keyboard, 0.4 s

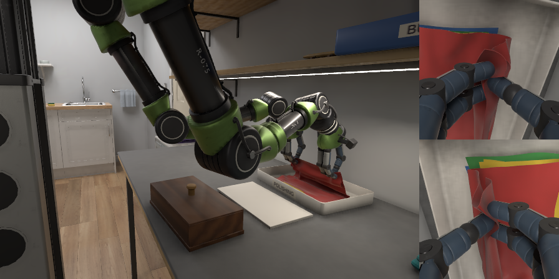R 386 258 771, 19 98 9, -88 21 -42, 0, tips 0 -4 144, 12 7 146, -12 6 147. L 316 260 926, 19 98 10, 87 -21 44, 0, tips 0 7 144, 12 -4 146, -12 -4 146. Base. Camera 1147, 0 20 98, 100 -1 0

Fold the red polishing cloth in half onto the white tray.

R> a14 f9 s6 k3 j6 L> a15 f9 s7 k3 j6
